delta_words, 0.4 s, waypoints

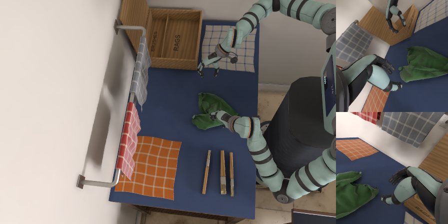R 70 1224 678, -1 93 -38, -100 0 4, 40, tips 13 13 104, 18 65 105, 4 66 105. L 104 1237 460, -19 98 5, 70 17 -69, 35, tips 13 -15 105, 18 -63 105, 3 -63 105. Base. Camera 1364, -8 92 38, 100 9 0

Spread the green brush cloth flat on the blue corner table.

R close 1t500499500i500500500m500500500 L left 43 down 2 near 19 tipaway 10 ccw 22 tipright 13 open 1t500500500i501500500m500500500 B500500500
